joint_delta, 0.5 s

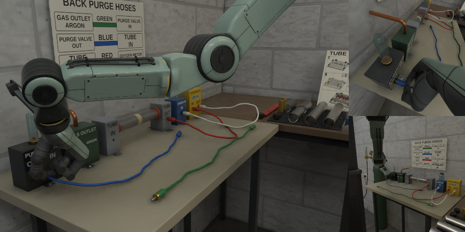R joints -67 41 50 -25 -97 156, 441 557 893, 32 37 -87, 15 -93 -34, 0, tips 22 46 129, 25 64 130, 8 54 76, -14 52 67. Torso joints 723. Base. Camera -215 832 1207, 66 -71 -25, -73 -68 -1

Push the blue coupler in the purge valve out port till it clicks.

R497492526500483498511t500487500i498515500m499498513r500496512 B500500499
